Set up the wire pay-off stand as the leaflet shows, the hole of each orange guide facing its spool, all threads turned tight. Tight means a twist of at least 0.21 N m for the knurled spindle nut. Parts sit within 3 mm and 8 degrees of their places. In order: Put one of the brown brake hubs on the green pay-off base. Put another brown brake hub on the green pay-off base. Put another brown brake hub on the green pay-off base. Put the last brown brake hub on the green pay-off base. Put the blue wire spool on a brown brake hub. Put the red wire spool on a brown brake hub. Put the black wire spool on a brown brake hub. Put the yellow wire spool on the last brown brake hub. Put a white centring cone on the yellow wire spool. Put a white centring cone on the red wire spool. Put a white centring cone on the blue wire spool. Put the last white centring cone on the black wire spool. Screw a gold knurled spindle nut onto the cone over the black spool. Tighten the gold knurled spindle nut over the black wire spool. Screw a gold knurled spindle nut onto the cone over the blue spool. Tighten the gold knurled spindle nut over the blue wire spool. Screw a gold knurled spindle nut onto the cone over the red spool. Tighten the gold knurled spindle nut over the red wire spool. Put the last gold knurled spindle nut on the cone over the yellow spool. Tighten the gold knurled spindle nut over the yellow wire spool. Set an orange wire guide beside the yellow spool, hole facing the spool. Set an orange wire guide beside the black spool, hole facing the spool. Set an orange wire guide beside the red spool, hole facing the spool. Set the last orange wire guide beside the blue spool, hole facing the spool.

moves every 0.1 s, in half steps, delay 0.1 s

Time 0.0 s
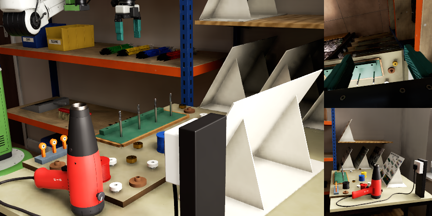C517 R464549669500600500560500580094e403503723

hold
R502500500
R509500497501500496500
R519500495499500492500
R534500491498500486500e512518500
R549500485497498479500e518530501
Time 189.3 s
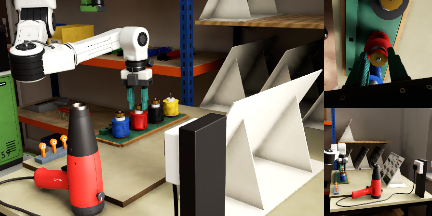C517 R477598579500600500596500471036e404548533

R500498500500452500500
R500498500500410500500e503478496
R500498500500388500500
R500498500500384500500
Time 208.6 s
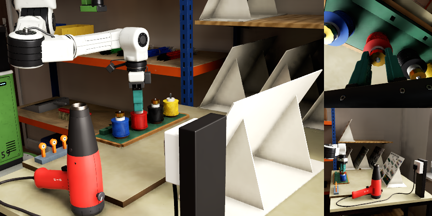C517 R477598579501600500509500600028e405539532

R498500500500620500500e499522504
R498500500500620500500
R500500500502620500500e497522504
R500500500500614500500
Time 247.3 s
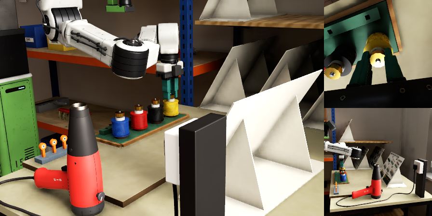C517 R504599615500600500572500569026e476548534

R498500500500500500511
hold
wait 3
R500500500
R500488500
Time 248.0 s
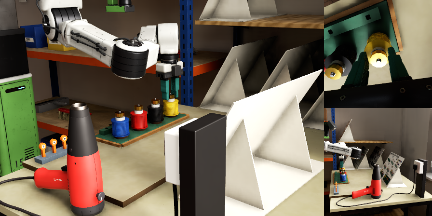C517 R504599615500600500572500569037e476548534

R500468498
R497452491500496500500
R493448479500490500500e491454480
R491458466500482500500e480434471
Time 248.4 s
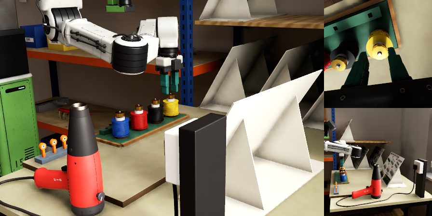C517 R504592614500600500571500570037e476545533

R494472457500472500500e467440463
R498486447500468500500e457470463
R499494437500466500500e447492462
R498500431500466500500e441494461
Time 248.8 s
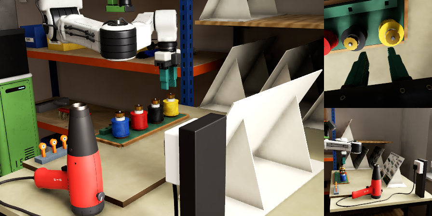C517 R503587604500600500556500583037e469535526

R499500429500466500500e437498462
R494500430500468500500e435502464
R492498430498468500500e434498466
R489500427498466500500e434496470
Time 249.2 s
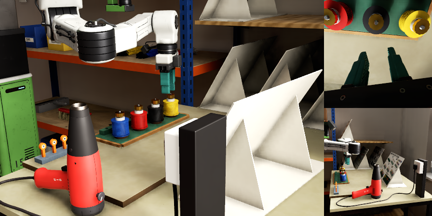C517 R502587589500600500534499594037e456534518

R485498427498466500500
R479500426500466502500
R475498423500466500500
R472500421500468500500
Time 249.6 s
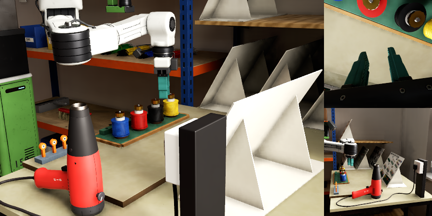C517 R498587573500600500510500600037e441534512

R469500423498468500500
R466500428498466500500
R464498432500466500500e418490492
R461498435500466500500e422490496
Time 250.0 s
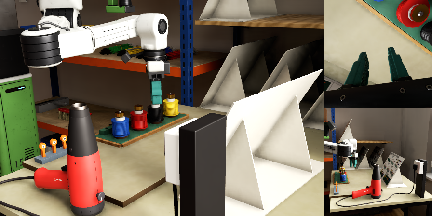C517 R492587558501600500485500599037e423535509

R459500437498466502500
R458500441498466502500
R456500445500468500500
R455502447500468500500
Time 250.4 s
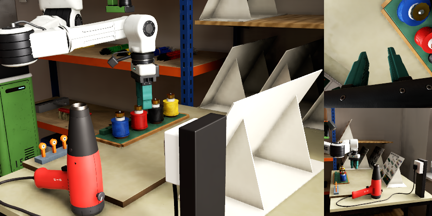C517 R483587545500600500461500592037e407533508

R455504451500466500500
R459508453500466500500
R462512456498466500500
R471524453498466500500
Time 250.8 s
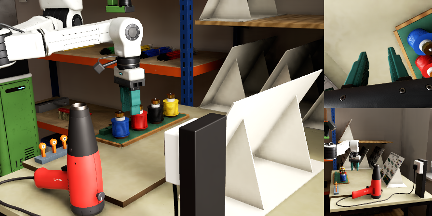C517 R474588534500600500440500580037e392535511

R476538448500468500500e459514514
R482548457500472500500
R490548474498476500500
R496536489498484500500
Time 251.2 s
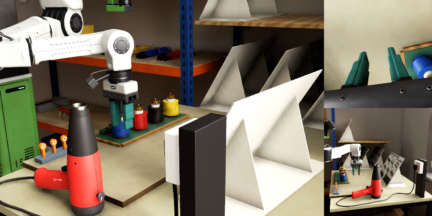C517 R469596525500600500424500565037e383538514

R499516496
hold
R500500502
hold
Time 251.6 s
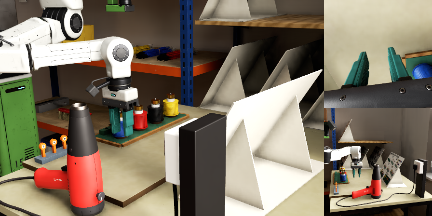C517 R469600524501600500421501561037e383541515

B499500500
B492500500
B480500500
B466500500
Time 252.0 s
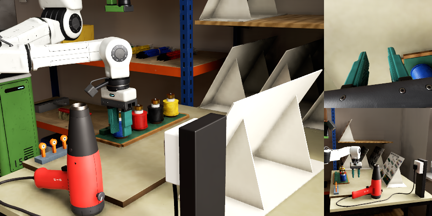C517 R467600526500600500421501561037e381541516

B454501500
B447501500
B443500500
B443500500
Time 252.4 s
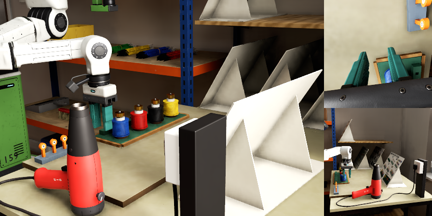C517 R450600539501600500421501561037e367541527

B447501500
B456501500
B467500500
B481500499
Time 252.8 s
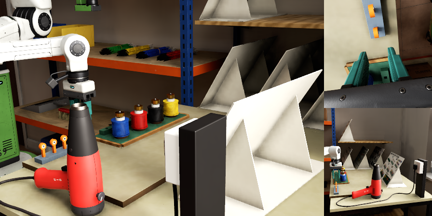C517 R433600552501600499421501561037e349541541

hold
hold
hold
hold
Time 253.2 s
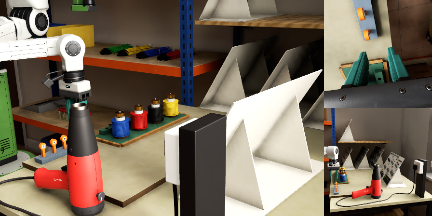C517 R431600553501600500421501561037e345541544

hold
R497498481 B500500500
R491496464
R488496456
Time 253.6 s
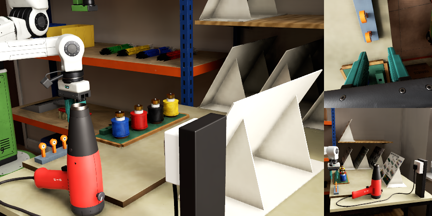C517 R430600551501600499421501561037e344540544

R492498460
R496500475
hold
hold
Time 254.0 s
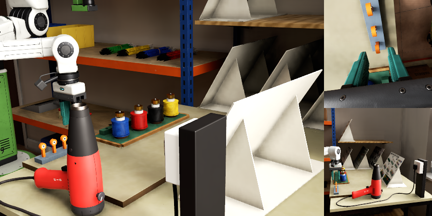C517 R429599544501600500421501561037e342540545

hold
R500510500502500502485
R500522500
R500532500
R500536500
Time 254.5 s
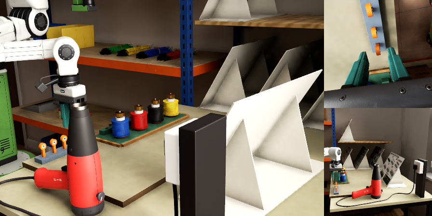C517 R429602544500600500421499562037e343541545

R500534500
R498526502
R498514500
hold
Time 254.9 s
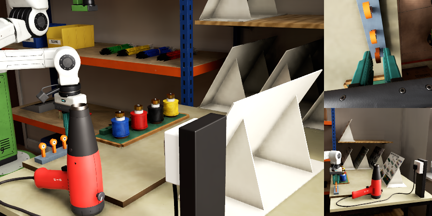C517 R429609544499600500421499561022e343545545

hold
hold
R500498500500500500478
hold
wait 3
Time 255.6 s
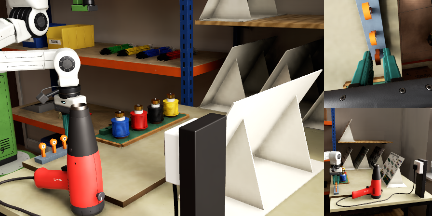C517 R429609544499600500421499561022e343545546

hold
hold
hold
R500488502
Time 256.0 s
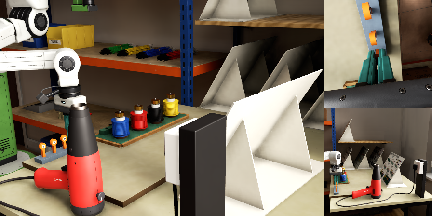C517 R429609544499600500421499561008e343545546

R500470500
R502450502
R505438507e503456490
R517446523
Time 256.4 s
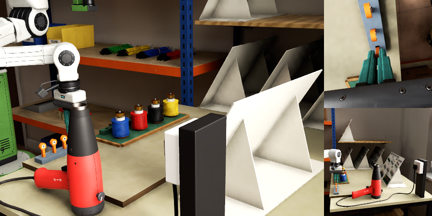C517 R429603544500600500421500562008e343542545

R534468546
R551490566
R563498580
R567498589
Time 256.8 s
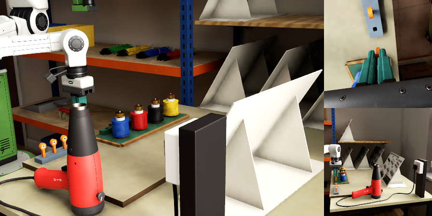C517 R435596553499600500421499561008e350538542

R569498591
R569500591e603506489
R569500589e608506496
R567500589e609506502
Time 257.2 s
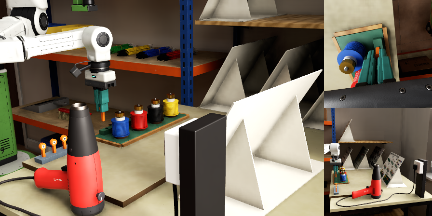C517 R450596571499600500421499561008e371540538

R567500589e614508511
R567500591e613506517
R569498591e613504525
R569498591e612504533
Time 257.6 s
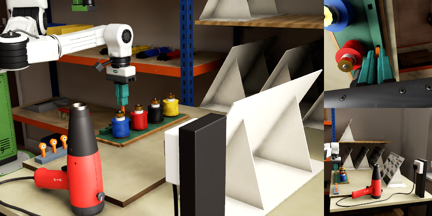C517 R464596590499600500421499561008e395541540

R569500589e609504541
R567500589e604506548
R567498591e599502553
R562502584e591500556
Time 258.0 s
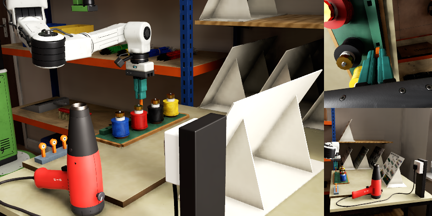C517 R479596609499600500421499562008e419542548

R554506571
R539516550
R520528527
R507528509
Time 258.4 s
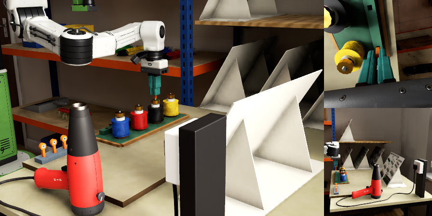C517 R491598624499600500421499561008e435543559

hold
R500504500
hold
hold
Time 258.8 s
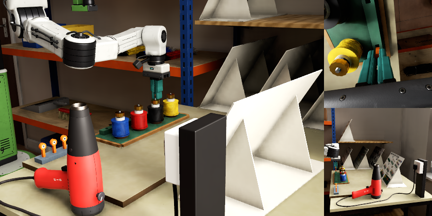C517 R492601625500600500421500561008e435545560

R498506498
R497512495
R498518498
R500518498
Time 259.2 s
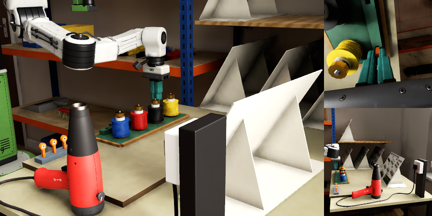C517 R491603625499600500421499561008e435546560

R500520500
R500520500500500498500
R500514500
hold
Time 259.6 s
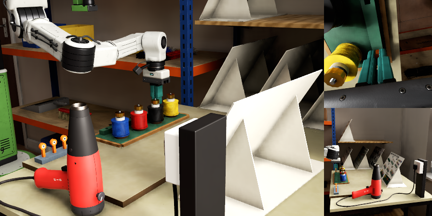C517 R491607625500600500421500561008e434549560

hold
R498502500500500500514
hold
hold
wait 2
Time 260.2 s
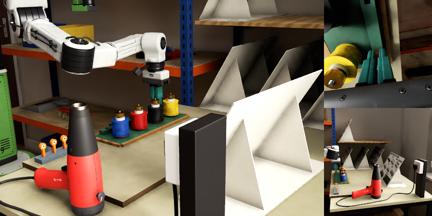C517 R491607625501600501421500561008e434549560

hold
hold
hold
R500488500
R500470500
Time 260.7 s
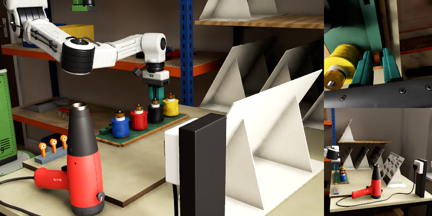C517 R491608625500600500421500561022e434549560

R495450493e500466490
R485434481
R468440459
R451464436
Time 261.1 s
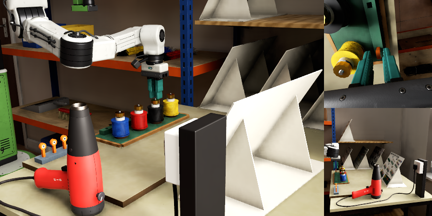C517 R490598623501600500421500561022e433543558

R439486420
R432496413e401494445
R431500411
R433500411
